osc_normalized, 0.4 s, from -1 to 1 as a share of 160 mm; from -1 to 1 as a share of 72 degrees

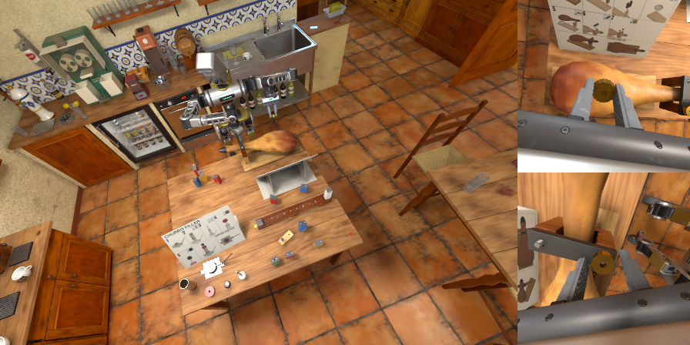R 393 -21 272, 0 -1 -100, -88 -48 0, 45. L 431 245 410, 49 -7 -87, -11 -99 1, 27. Base. Camera 1491 -58 1421, -55 6 -83, 31 94 -14

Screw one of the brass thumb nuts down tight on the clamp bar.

[0.013, -0.080, 0.401, 0.017, -0.040, 0.099, 0.19, 0.120, -0.390, -0.202, -0.126, 0.092, 0.328, 1.00, 0.000, 0.000, 0.000]
